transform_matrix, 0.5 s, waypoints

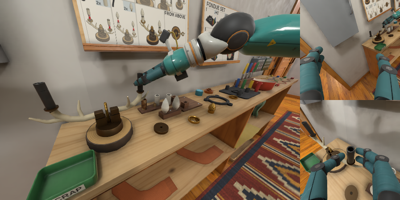R 477 -176 993, 67 56 -48, 64 -76 1, 25, tips 0 -21 145, 12 21 147, -12 21 146. L 169 443 1155, 88 -43 -20, -47 -78 -41, 126, tips 0 75 145, 12 -74 147, -12 -74 147. Base. Head -29 25. Camera 188 -45 1070, 79 -45 -42, -49 -87 0
right matrix: 0.364 0.645 0.672 0.477 0.316 -0.764 0.562 -0.176 0.876 0.008 -0.482 0.993; gripper: 0.025; thumb: 0.000 -0.021 0.145; index: 0.012 0.021 0.147; middle: -0.012 0.021 0.146
left matrix: -0.017 -0.474 0.880 0.169 -0.455 -0.780 -0.429 0.443 0.890 -0.408 -0.203 1.155; gripper: 0.126; thumb: 0.000 0.075 0.145; index: 0.012 -0.074 0.147; middle: -0.012 -0.074 0.147
base: 0.000 0.000 0.000
head: -0.513 0.431

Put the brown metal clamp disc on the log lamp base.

right matrix: 0.369 0.648 0.666 0.469 0.322 -0.761 0.562 -0.182 0.872 0.007 -0.490 0.995; gripper: 0.058; thumb: 0.000 -0.041 0.146; index: 0.012 0.040 0.147; middle: -0.012 0.040 0.146
left matrix: -0.013 -0.475 0.880 0.169 -0.458 -0.780 -0.427 0.443 0.889 -0.408 -0.207 1.155
head: -0.510 0.431
